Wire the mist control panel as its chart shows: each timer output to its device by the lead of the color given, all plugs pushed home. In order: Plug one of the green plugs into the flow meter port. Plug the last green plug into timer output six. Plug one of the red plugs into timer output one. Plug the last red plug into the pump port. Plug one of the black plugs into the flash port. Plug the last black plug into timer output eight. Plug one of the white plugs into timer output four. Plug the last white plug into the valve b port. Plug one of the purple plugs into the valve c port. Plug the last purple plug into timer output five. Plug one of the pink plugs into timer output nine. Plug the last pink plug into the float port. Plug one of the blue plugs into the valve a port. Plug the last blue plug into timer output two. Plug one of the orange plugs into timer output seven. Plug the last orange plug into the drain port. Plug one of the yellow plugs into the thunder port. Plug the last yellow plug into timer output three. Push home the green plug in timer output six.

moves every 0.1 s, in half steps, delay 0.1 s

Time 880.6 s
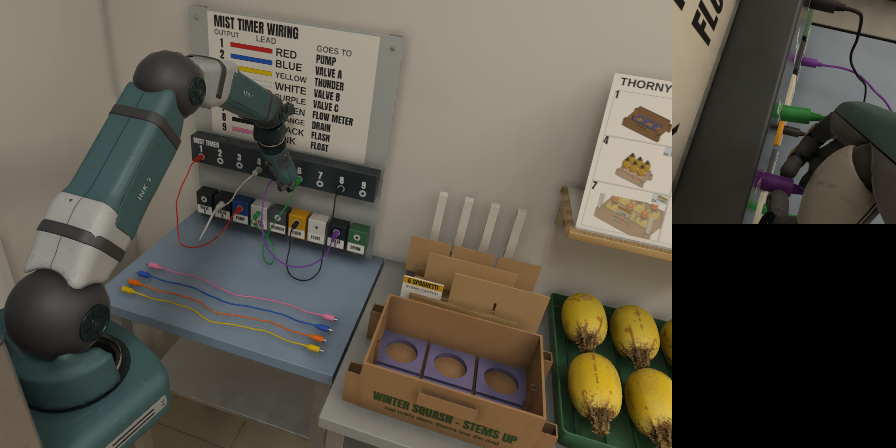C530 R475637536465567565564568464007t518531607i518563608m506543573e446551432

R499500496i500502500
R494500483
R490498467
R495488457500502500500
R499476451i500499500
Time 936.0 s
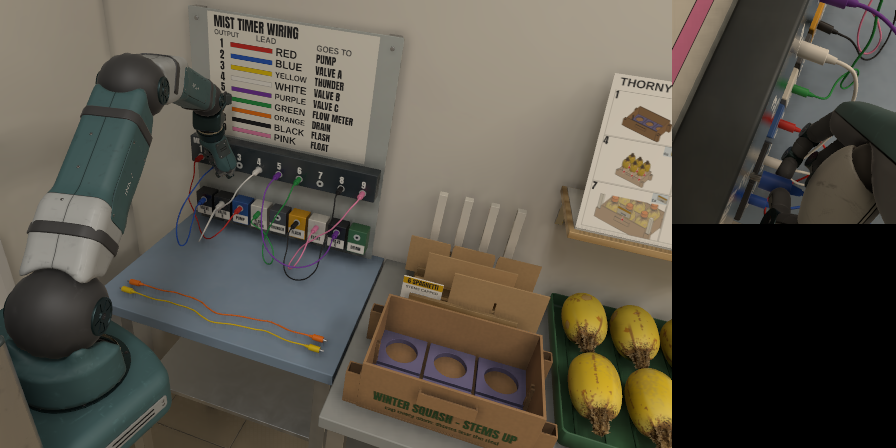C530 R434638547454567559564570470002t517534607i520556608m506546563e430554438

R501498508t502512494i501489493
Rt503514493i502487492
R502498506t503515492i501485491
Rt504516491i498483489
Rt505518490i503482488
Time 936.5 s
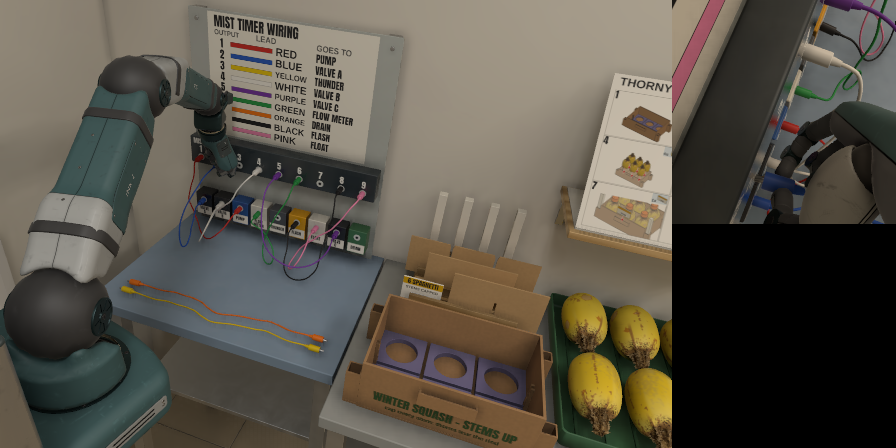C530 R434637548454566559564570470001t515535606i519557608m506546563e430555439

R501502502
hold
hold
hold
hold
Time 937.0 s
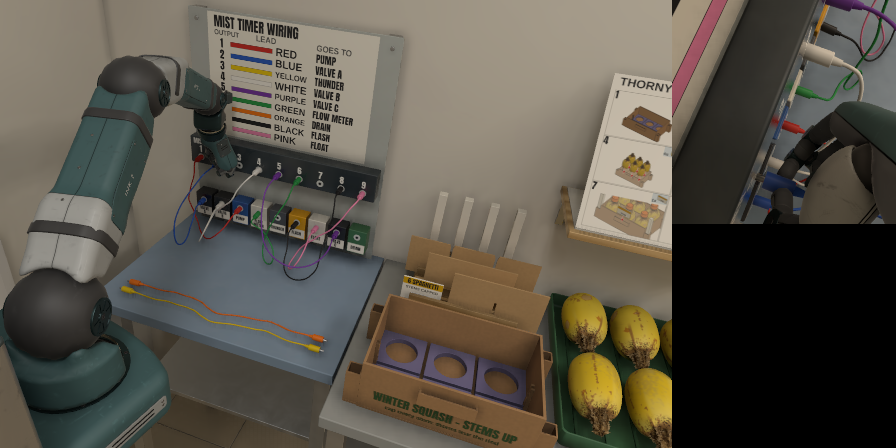C530 R434638548454566559565570471001t515535606i519557608m506546563e430555439

hold
hold
R501500504
R501500508
R502500512
R503500514
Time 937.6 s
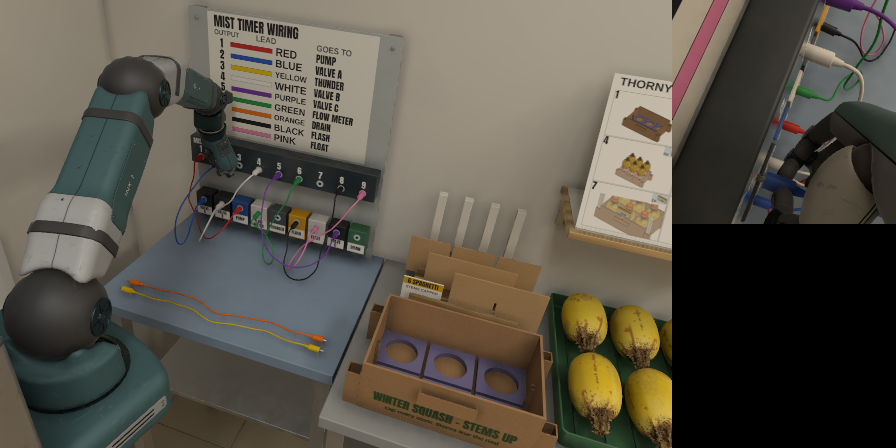C530 R434638548454567559565570470001t515535606i519557608m506546563e430556439

R504500516
R504500518
hold
hold
hold
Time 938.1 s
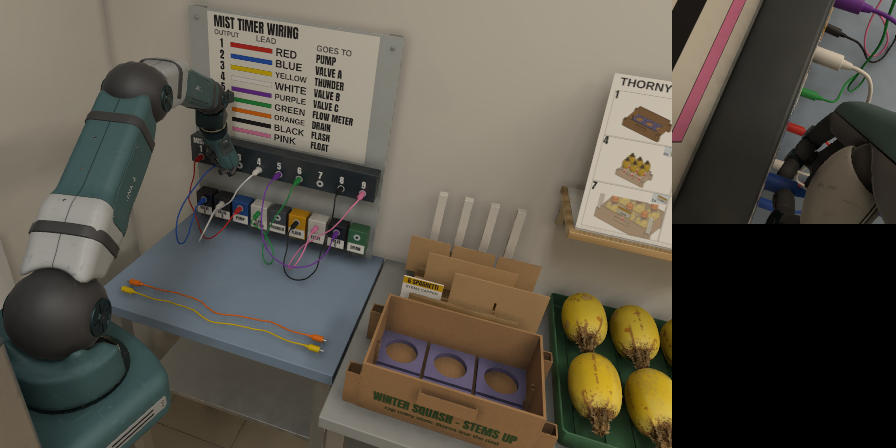C530 R435638550455567559565570470001t514535606i519557608m506546563e430558440

hold
hold
R499500504
R497500499500500500500t506513493i503486491
Rt502505498i501495498
Rt499499500i500501500
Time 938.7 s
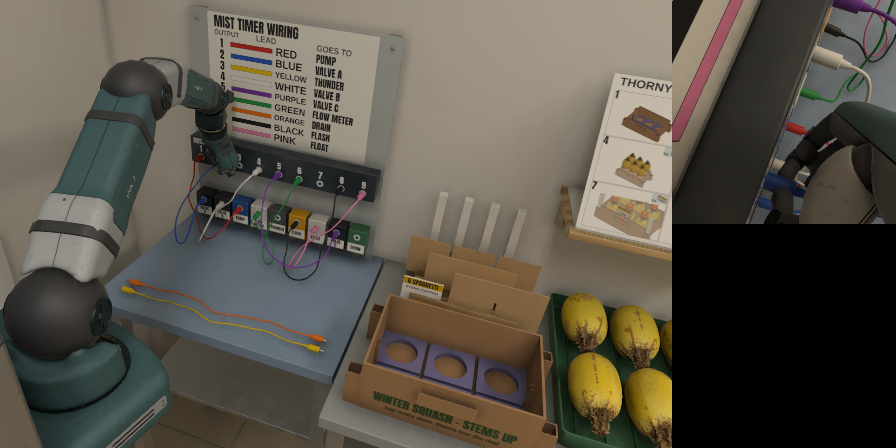C530 R435638550455567559564570470001t515535606i518556608m506546563e430557440

R500500500t499497501i500503500
Rt499495501i500504500
hold
Rt500499499i500503500
Rt502501499i499502499m500499505
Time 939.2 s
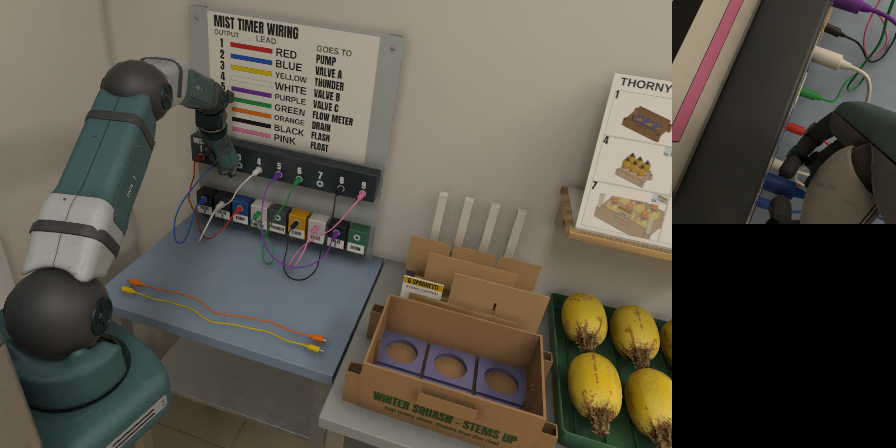C530 R435638550455567559564570470009t514530607i519561609m506546563e430557440

R499498498t503502499m500498507
R501494485t503501500m500498507
R500488472m500500506
R500474460500498500500m500500504
R497462452501492497500t501500500
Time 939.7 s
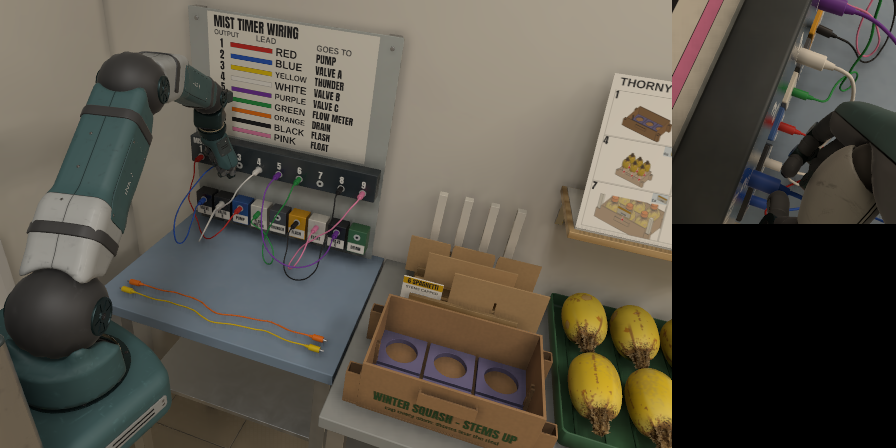C530 R434635544454567559565570471007t517531606i518563608m507544572e430551435

R491452440502484495500m500500502
R480446428504480492500
R471454421504474492500
R468472418503470490500t500498500i500501500
R464504426505468490500
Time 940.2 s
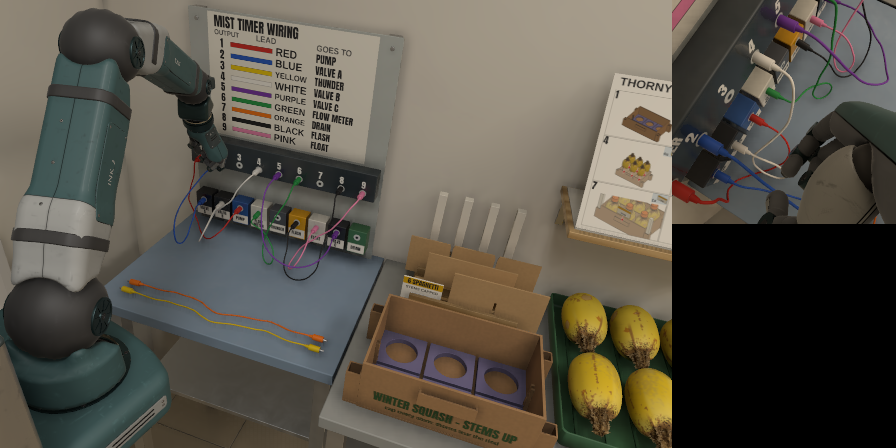C530 R429623527448567553573567486007t518531606i518563608m507544574e428537421

R460532431505468490500i500501500
R460554436505468490500
R461564440505468490500
R460568442505466490500
R460566442505466490500
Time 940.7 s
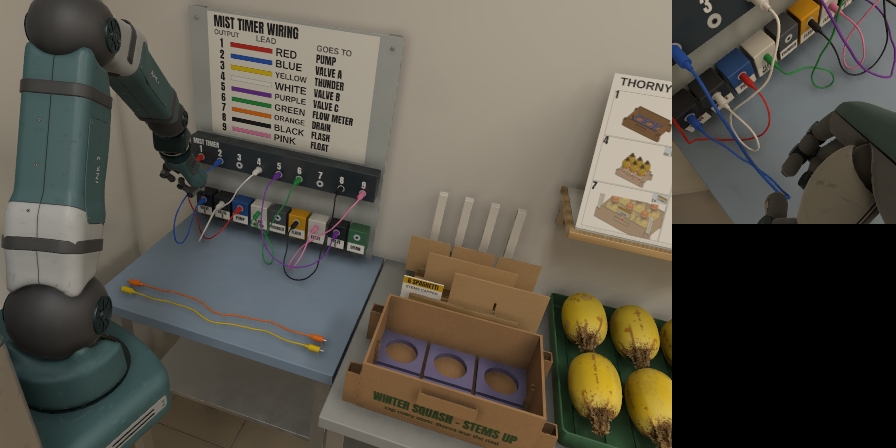C530 R418637506440571538580558516010t518529606i518564608m507544574e425529409

R460566442505468490500
R460564444507468489500
R462564443507468489500
R460564444507468489500
R461562446507468489500
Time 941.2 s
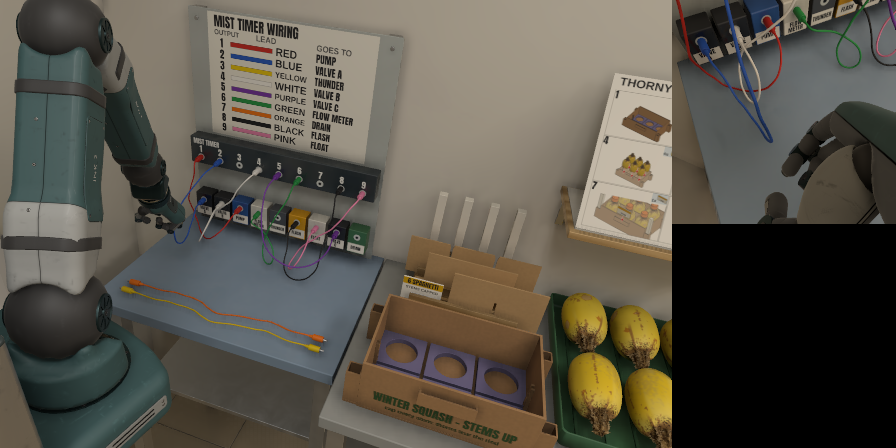C530 R407656490439576524576548544010t518529606i518564608m507544574e421531412

R461560446507468489500
R462560448505468490500
R464560454507468489500
R471558468509468488500
R479554484508470486500
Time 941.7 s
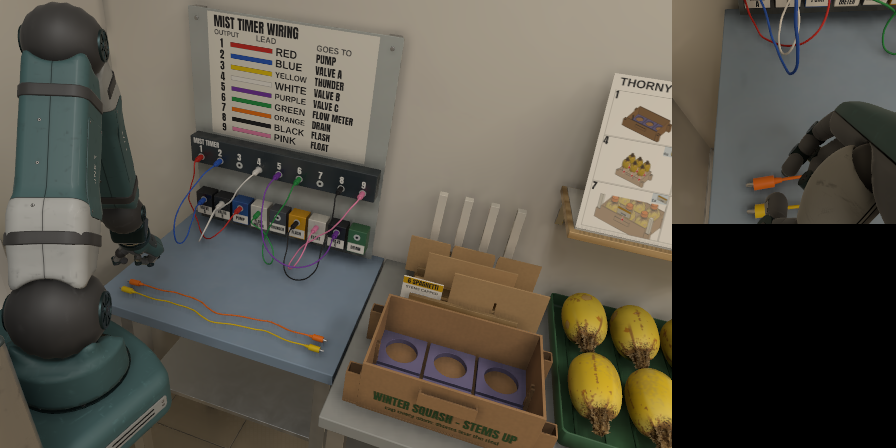C530 R399671478442581511565537566010t518529606i518564608m507544574e417536419

R489548506508474486500
R500542523508476486500
R505532526507482489500
R506518521506490494500
R504508511503496497500
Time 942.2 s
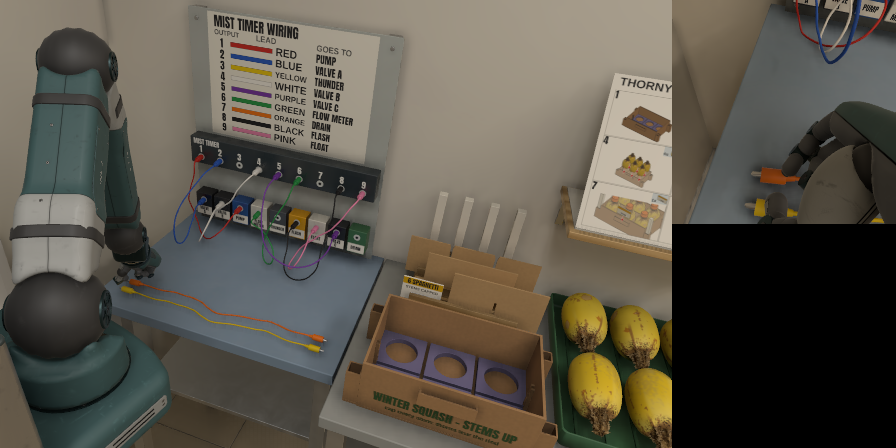C530 R398683481450587505552525582010t518529606i518564608m507544574e415546431

R503502503
hold
hold
R504510511
R507522519500502500500
R506528517
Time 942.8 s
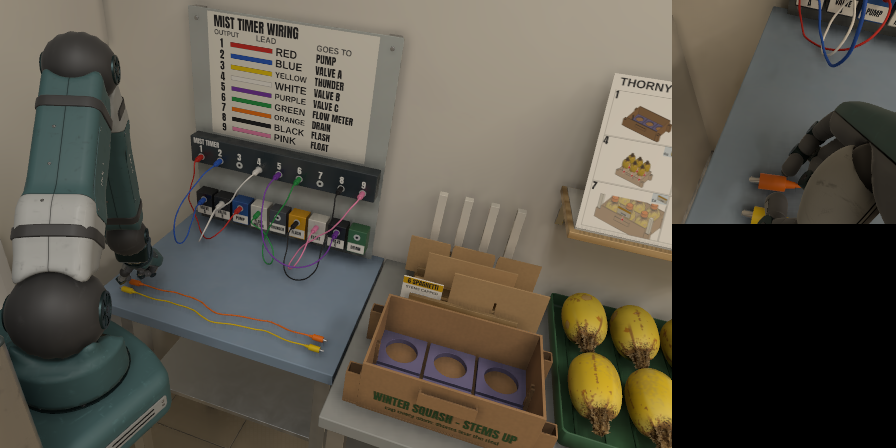C530 R398684483451587505552524582010t518529606i518564608m507544574e415547432

R503526509503502501500
R505516509505504502500
R505508513507504502500
R505504515511502500500
R505504513513498500500
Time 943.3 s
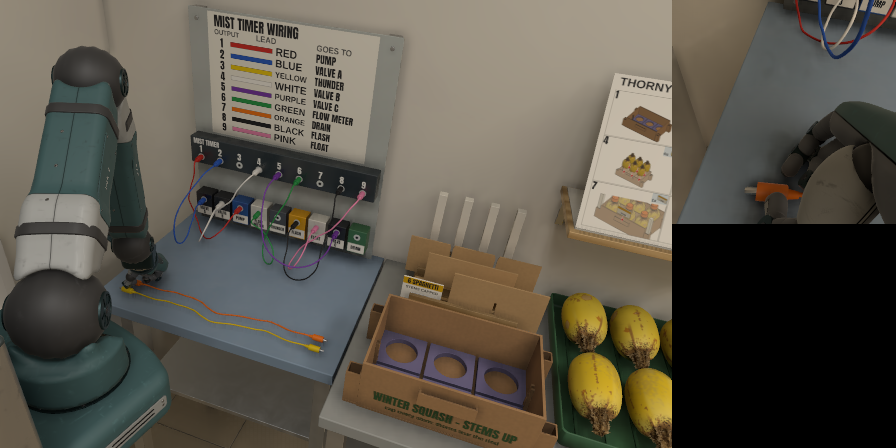C530 R400689486450586509554522581009t518529606i518563607m507544574e415553437

R502504510512496498500
R501502508512496498500i499502501
R500502506512496498500
R500502506512496498500
R500504506511494496500
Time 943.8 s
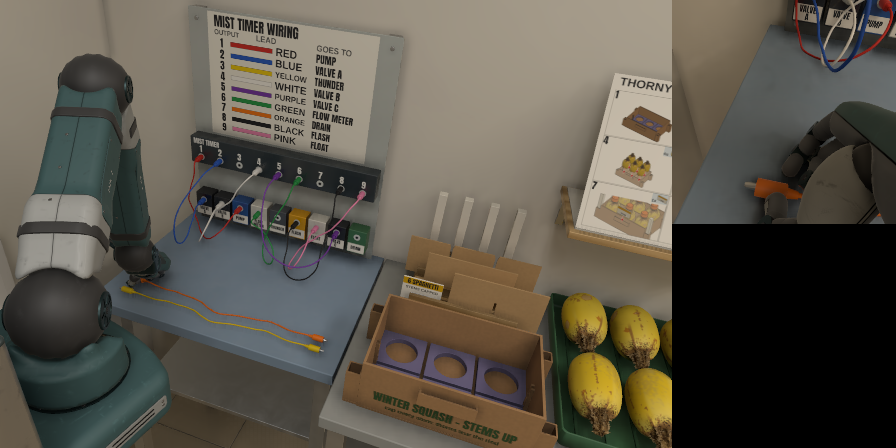C530 R401690490451585519551511585010t518529606i518564608m507544574e416557439

R499504504511494496500
R499504504511496496500
R499502504510496498500
R501502502506498498500
R500502500
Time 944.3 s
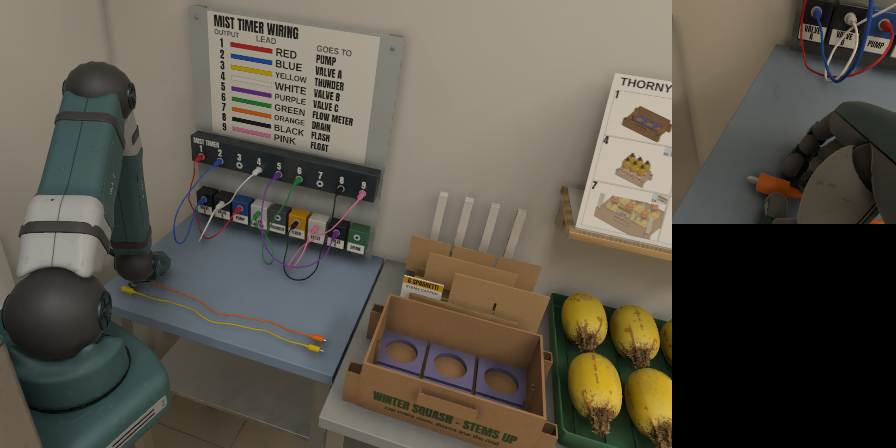C530 R401690491453585525548501588010t518529606i518564608m507544574e416559441

hold
Rt500505500i500496500
Ri501495500
hold
Ri501495500
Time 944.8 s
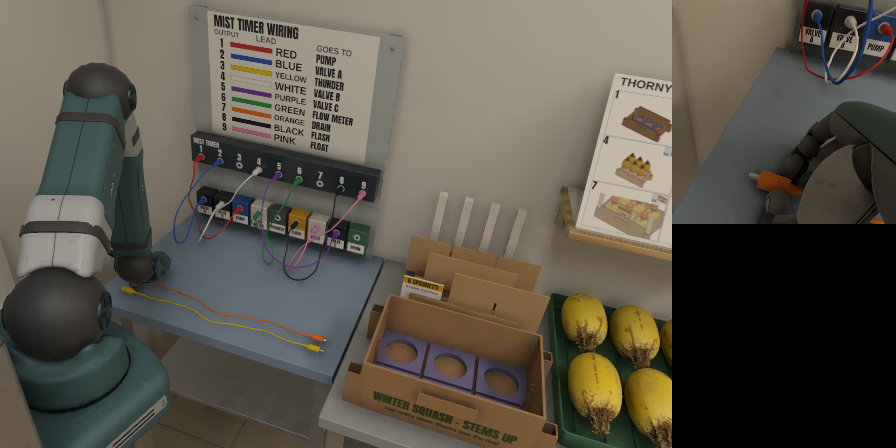C530 R401690491453585525547500588005t518532606i518562608m507544574e416560441

Ri500497500
Rt500504497i501494497m500500499
Rt501512494i502487493m500500497
Rt502515492i503485491
Rt501511495i502489495m500500497
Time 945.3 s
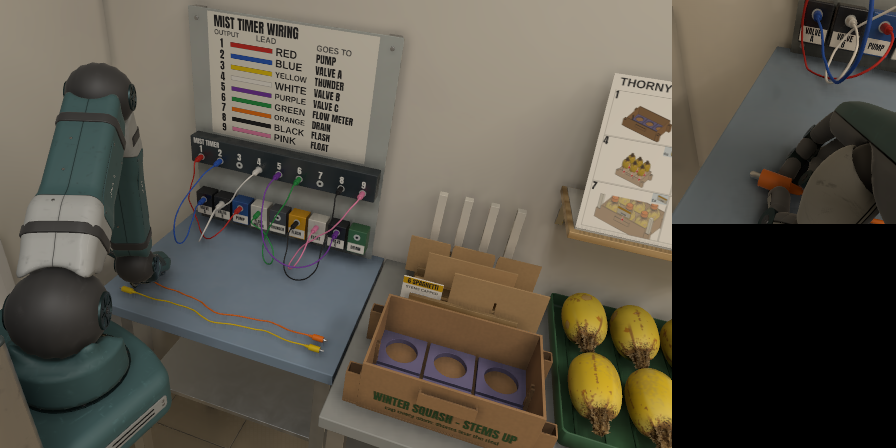C530 R401690491453585525547500588001t518534606i518557607m507544573e416560441

Rt501507497i502493497m500500497
Rm500500497
Ri501492496m500500497
Rm500500497
R500498500m500500497
